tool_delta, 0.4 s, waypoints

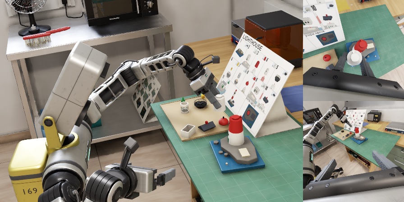R -74 649 892, 39 42 82, 91 -5 -41, 110. L 162 752 1407, 54 82 -19, -33 0 -94, 40. Base. Camera 927, -5 46 89, 99 10 0

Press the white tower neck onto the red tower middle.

R500500500 L508509506499501502490 B500500500
